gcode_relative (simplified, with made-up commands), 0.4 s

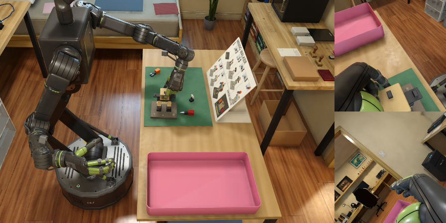R 219 -539 1097, 87 49 4, 49 -87 10, 96, tips 15 -12 123, 21 106 124, 4 106 125, -13 107 122, -28 104 102. L 456 -60 947, -39 19 -90, 7 98 18, 33, tips 14 -14 124, 14 -79 125, 6 -45 63, -10 -43 56, -22 -42 51. Base. Camera 383 -1183 1963, 6 69 -72, 100 -4 4

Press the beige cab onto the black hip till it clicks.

T1 G91 G1 X-0.8 Y0.2 Z0.3
T2 G91 G1 X-2.3 Y-0.1 Z-14.1 A0.1 B-0.5 C-1.0 S18.6
T2 M100 (thumb) 2.9 -12.2 -7.1
T2 M100 (index) 2.4 12.4 -8.1
